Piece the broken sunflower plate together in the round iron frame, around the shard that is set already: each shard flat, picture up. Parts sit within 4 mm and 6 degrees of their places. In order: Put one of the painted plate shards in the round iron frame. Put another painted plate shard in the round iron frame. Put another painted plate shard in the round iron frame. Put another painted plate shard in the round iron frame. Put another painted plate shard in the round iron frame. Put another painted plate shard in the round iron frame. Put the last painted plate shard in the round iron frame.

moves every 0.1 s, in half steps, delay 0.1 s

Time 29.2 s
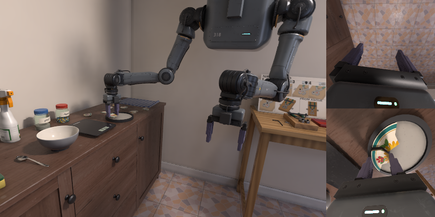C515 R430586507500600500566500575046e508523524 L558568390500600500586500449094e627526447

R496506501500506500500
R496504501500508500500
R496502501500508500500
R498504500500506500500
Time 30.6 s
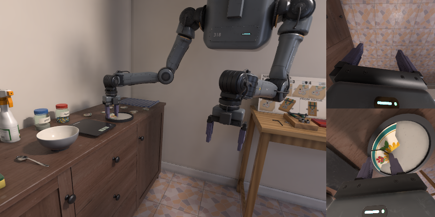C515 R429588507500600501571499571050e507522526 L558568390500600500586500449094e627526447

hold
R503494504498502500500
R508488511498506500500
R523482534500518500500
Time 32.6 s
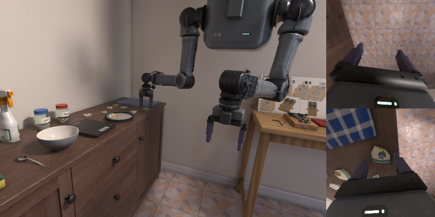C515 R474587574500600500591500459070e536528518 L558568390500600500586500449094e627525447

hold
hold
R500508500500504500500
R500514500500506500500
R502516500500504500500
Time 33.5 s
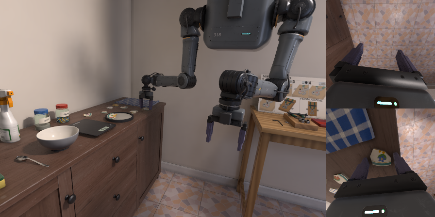C515 R474591574500600500590500456070e539528521 L558568390500600500586500449094e627525447

hold
hold
R500500500500500500473
hold
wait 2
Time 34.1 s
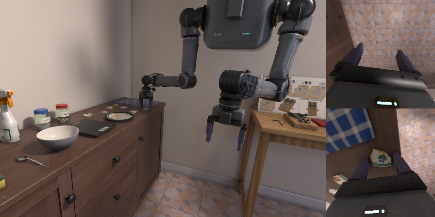C515 R474591574500600500590500456070e539528522 L558568390500600500586500449094e627525447

hold
hold
hold
hold
R500492500
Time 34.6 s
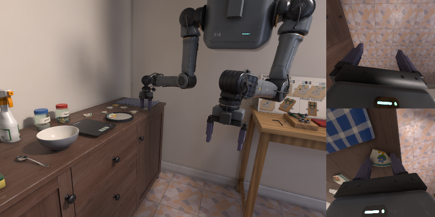C515 R474591574500600500590500456054e539528522 L558568390500600500586500449094e627525447

R500480500
R493466493500508500500
R484454481500522500500
R468454462500546500500
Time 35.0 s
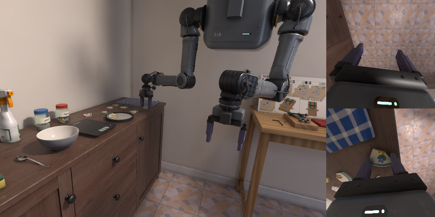C515 R473587574500600500589500454054e537528518 L558568390500600500586500449094e627525447

R452466442500570500500
R441482430500588500500
R435494423500598500500
R432502418498602500500
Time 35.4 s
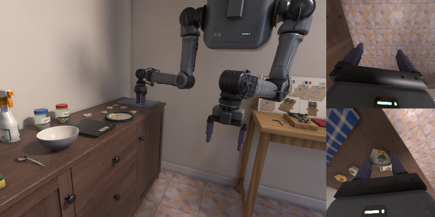C515 R463579562500600500555500416054e536528515 L558568390500600500586500449094e627525447

R430506416498604502500
R430510418498604502500
R433514422498600500500
R441514428500588500500
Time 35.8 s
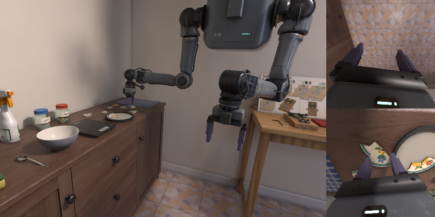C515 R447581544500600500478500402054e534528521 L558568390500600500586500449094e627525447

R449514441500576502500
R462512455500560502500
R473508469498540500500
R482504481498524500500
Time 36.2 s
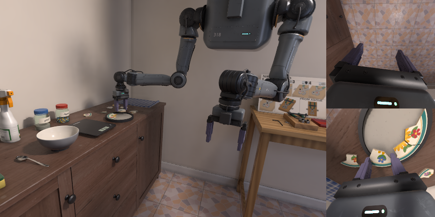C515 R436584531500600500427500431054e526527524 L558568390500600500586500449094e627525447

R490502490500512502500
hold
R502500500500502500500
hold
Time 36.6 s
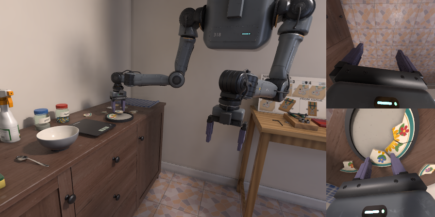C515 R433585528500600500420500440054e524527524 L558568390500600500586500449094e627525447

hold
hold
R500504500
R500508500
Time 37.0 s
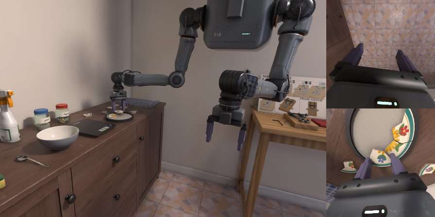C515 R433585528500600500419500441054e524527524 L558568390500600500586500449094e627525447

R500508500
R500508500
R498508500
R498508502500498500500
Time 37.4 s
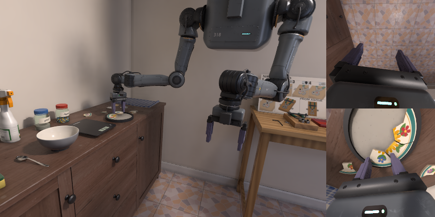C515 R433587528500600500419500441054e523527523 L558568390500600500586500449094e627525447

R498504502
R498502500500496500500
hold
hold
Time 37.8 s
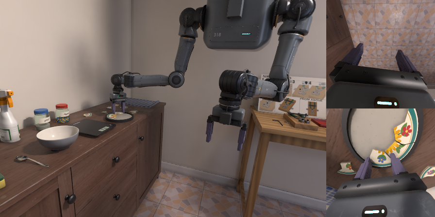C515 R433588528500600500421500439054e523527523 L558568390500600500586500449094e627525447

hold
R500500500500500500514
hold
hold
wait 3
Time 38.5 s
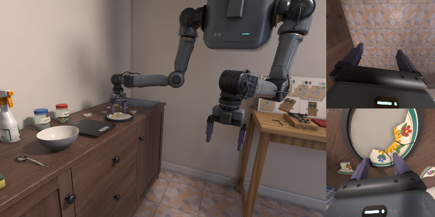C515 R433588528500600500421500439068e523527523 L558568390500600500586500449094e627525447

R496498503500504500500
R493492504500510500500
R474488511500532500500
R445484521500568500500
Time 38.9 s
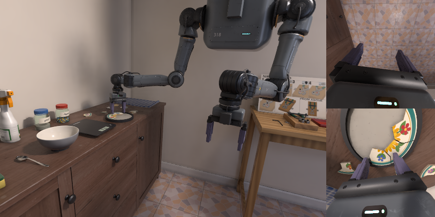C515 R432587529500600500419500442068e522527523 L558568390500600500586500449094e627525447

R422486530500592500500
R413494534500602500500
R425504532500596500500e414466497
R442510524500576502500
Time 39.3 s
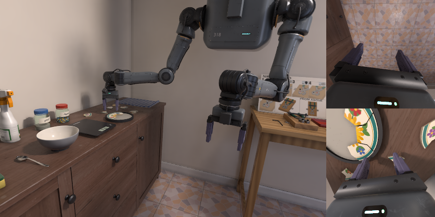C515 R417585535500600499400500503068e505521524 L558568390500600500586500449094e627526447

R462512516502550502500
R479508508502526500500
R491504504500510500500
hold
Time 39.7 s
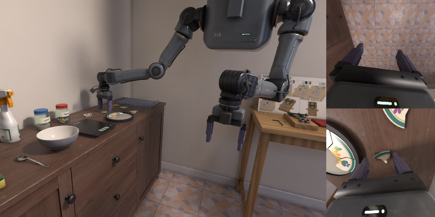C515 R407587539500600500410500543068e493515523 L558568390500600500586500449094e627526447

R500500500500500502500
hold
hold
hold
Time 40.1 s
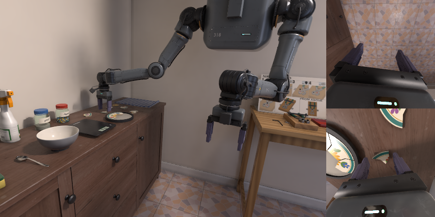C515 R407587539500600500410500545068e493515523 L558568390500600500586500449094e627526447

R500508500500502500500
R502514500
R500516500500502500500
R500516500
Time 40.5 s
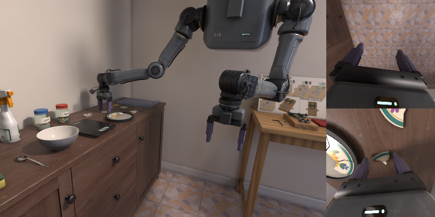C515 R407589539500600500411500546068e492515523 L558568390500600500586500449094e627526447

R500510500500502500500
R500508500
hold
hold
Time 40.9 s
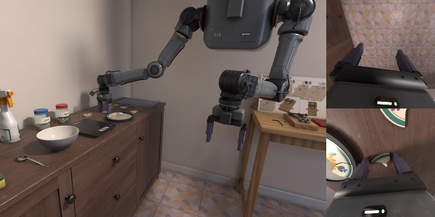C515 R407592539500600500412500547068e492515522 L558568390500600500586500449094e627526447

hold
R500500500500500500474
hold
hold
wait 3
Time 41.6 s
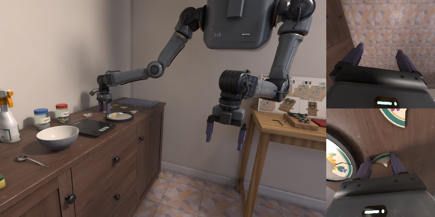C515 R407591539500600500412500547053e491515522 L558568390500600500586500449094e627526447

R500494500
R500482500
R504468499500490500500
R512458498500476500500
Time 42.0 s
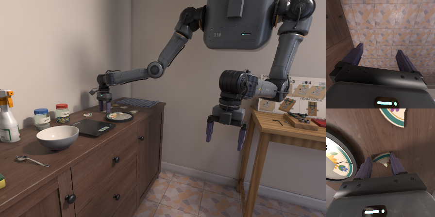C515 R407590539500600500412500547052e492515522 L558568390500600500586500449094e627526447

R522462496500452500500
R531474494500426498500
R539484492500408498500
R543494491500398500500
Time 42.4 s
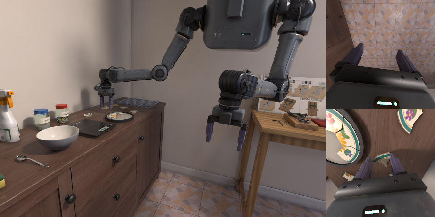C515 R412581538500600500401500511052e500519525 L558568390500600500586500449094e627526447

R545500491500394500500
R545502491500392498500
R545502491500392498500
R545506491500394500500
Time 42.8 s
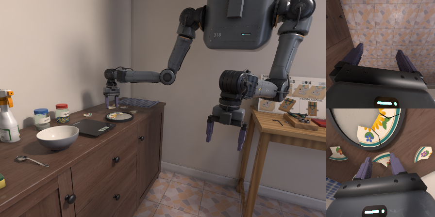C515 R421581536500600500424500435052e511524526 L558568390500600500586500449094e627526447

R545508491500394500500
R545510491500392498500
R543510491500394498500
R541510492500398500500
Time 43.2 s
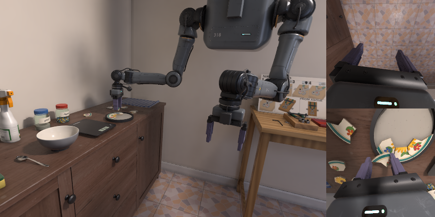C515 R432582534500600500497500400052e521526524 L558568390500600500586500449094e627526447

R539510492500408500500
R533508493500422500500
R524506495500440498500
R516504497500458498500e499498496
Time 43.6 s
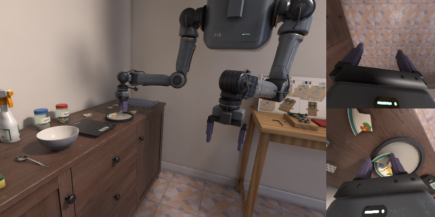C515 R440584532500600500563500423052e527528521 L558568390500600500586500449094e627526447

R509502496500474500500e497498496
R506500499500488500500
R502500500500496500500
R500500500
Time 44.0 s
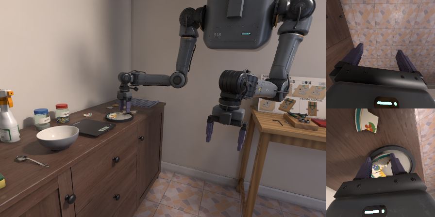C515 R443585532500600500579500439052e527527520 L558568390500600500586500449094e627526447

hold
hold
hold
R500504500
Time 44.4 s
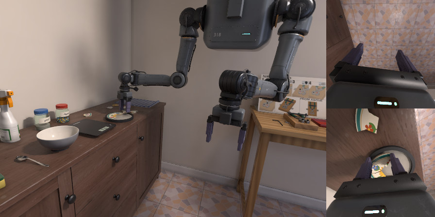C515 R443585532500600500580500439052e527527521 L558568390500600500586500449094e627526447

R500508500
R500508500
R500508500
R498508500500498500500
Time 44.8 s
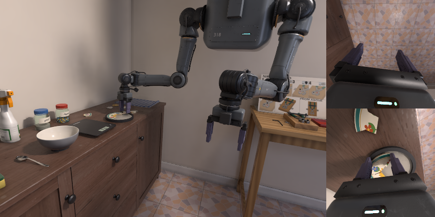C515 R443586532500600500580500439052e527527522 L558568390500600500586500449094e627526447

R498506502500494500500
R496504503500494500500
R496502503500496500500
hold
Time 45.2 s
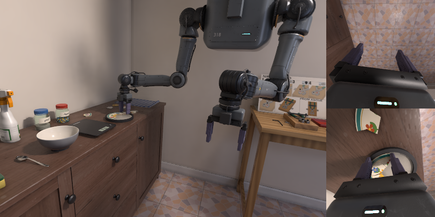C515 R442588532500600500582500442052e527527523 L558568390500600500586500449094e627526447

hold
R500500500500500500510
hold
hold
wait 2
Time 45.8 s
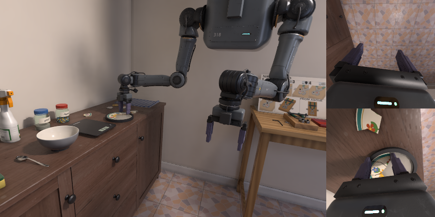C515 R442588532500600500582500443062e527527523 L558568390500600500586500449094e627526447

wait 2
R496494501500498500500
R487486498500494500500
R462478491500482500500
R436474486500470500500
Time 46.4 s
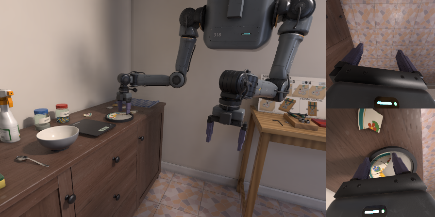C515 R441586532500600500583500444062e525527522 L558568390500600500586500449094e627526447

R409474484500460500500
R396476480500454500500
R390474480500452500500
R389470478500450500500
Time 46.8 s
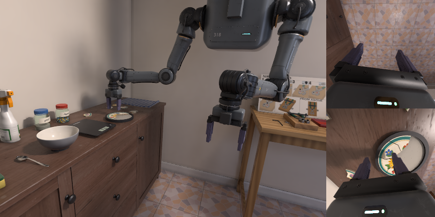C515 R422581529500600500596500471062e506522525 L558568390500600500586500449094e627526447

R392464479500450502500
R398460480500454502500
R413462483500460500500
R427466484498468500500
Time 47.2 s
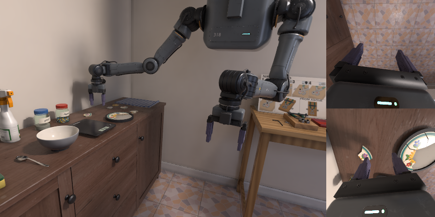C515 R398574524501600501600499508062e481506531 L558568390500600500586500449094e627526447

R447474488498476502500
R466482495500484502500
R483492497500492500500
R491496498500496500500
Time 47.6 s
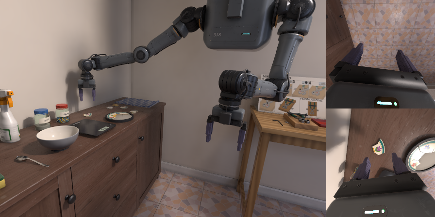C515 R386567522500600500596499527062e469492531 L558568390500600500586500449094e627526447

hold
hold
hold
R500504500 L500504500
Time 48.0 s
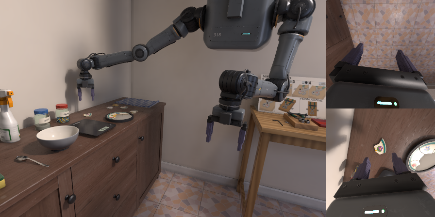C515 R385567522501600501596499529062e467490531 L558568390500600500586500449094e627526447

R498516500e502520500 L500516500e500516500
R498532500e502536502 L500532500e500534500
R502546500e500542502 L502544502e500542500
R500552500e498538500 L500552500e502542500
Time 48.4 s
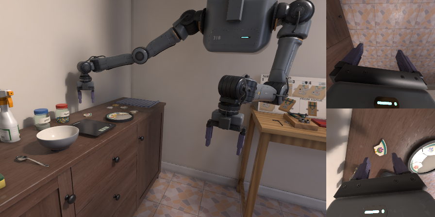C515 R385572522500600500596499529062e468494531 L558574390500600500586500449094e627529447

R500548500e500540500 L500548500e500542500
R500542500e500542502 L500542500e500540500
R500540500e500542502 L500540500e500540500
R500536500e500542502 L500536500e500540500
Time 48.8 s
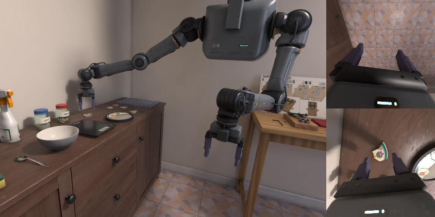C515 R385583522500600500596499529062e467503531 L558584390500600500586500449094e628539447

R500524500e502540502 L500522500e498538498
L500508500
hold
hold
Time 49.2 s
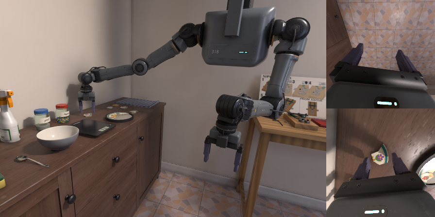C515 R385587522500600501596499529062e468511531 L558588390500600500586500449094e627546447

hold
hold
R500506500
R498514500
R500516500
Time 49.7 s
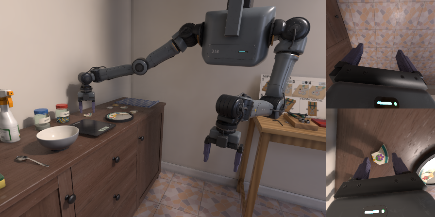C515 R385588522501600500596499529062e467510531 L558588390500600500586500449094e627546447

R500516500
R500514500
R500508500
hold
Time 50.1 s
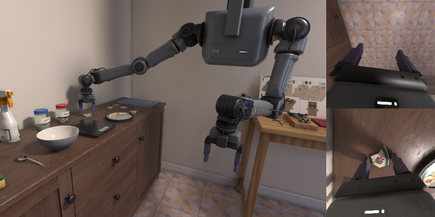C515 R385591522501600500596499529062e467510531 L558588390500600500586500449094e627546447

hold
hold
R500500500500500500474
hold
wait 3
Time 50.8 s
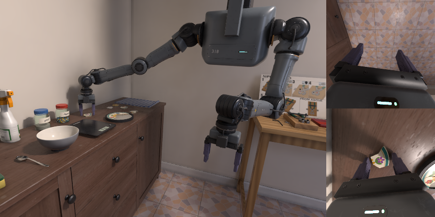C515 R385591522500600500596499529062e467510531 L558588390500600500586500449094e627546447

hold
hold
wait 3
R500496500 L500496500
R500484500e500484500 L500484500e500484500
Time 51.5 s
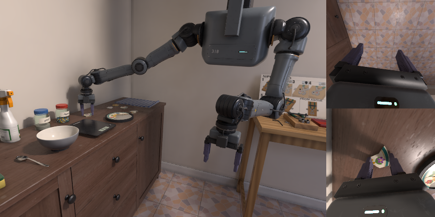C515 R385591522500600500596499529047e467510531 L558588390500600500586500449094e627546447

R500468500e500468500 L500468500e500466500
R498454498e502460502 L498454498e500458500
R500450500e502462502 L498452500e498460498
R500456500e500462502 L500456500e500460500
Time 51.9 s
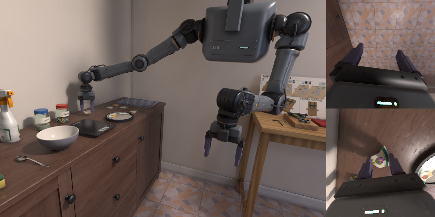C515 R385585522500600500596500529047e467504531 L558581390500600500586500449094e627540447

R500460500e500460502 L500460500e500460500
R500462500e500460502 L500462500e500460500
R500466500e500460500 L500466500e500460502
R500478500e498464500 L500480502e502466502
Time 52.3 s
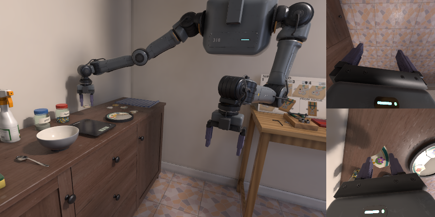C515 R385575522500600500596500529047e467495531 L558572390500600500586500449094e627531447

Re500482500
L502500500
hold
hold
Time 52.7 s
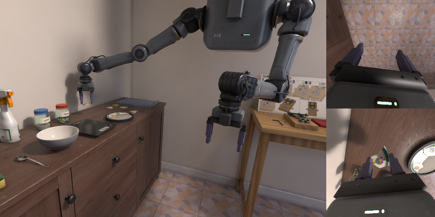C515 R385573522501600500596499529047e467491530 L558569390500600500586500449094e627527447

hold
R517504494498516500500
R540510486498534500500
R571520477500554500500
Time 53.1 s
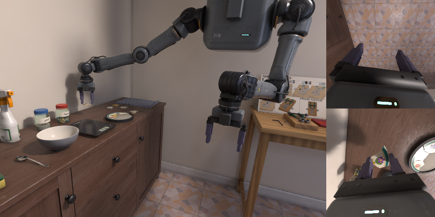C515 R387573521500600500598500521047e469493531 L558569390500600500586500449094e628527447

R590524472500574500500
R606528470500590498500
R618530466500602498500
R621530465502602498500
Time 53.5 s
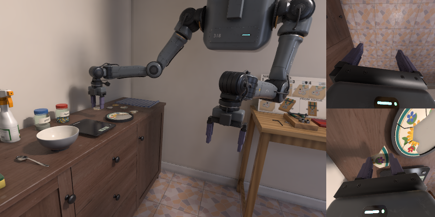C515 R408578515500600499592500462047e490514525 L558569390500600500586500449094e627527447

R618528466502598498500
R602522469500588500500
R584518473500572500500
R561512479500554500500 L498500500
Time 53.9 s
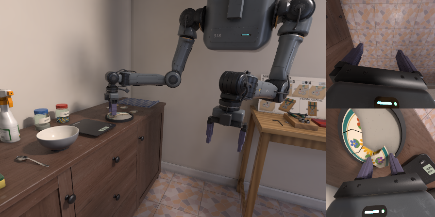C515 R432583507500600500545500411047e517527519 L558569390500600500586500449094e627527447

R542508485500536500500
R523504493500520498500
R511502496500510498500
hold
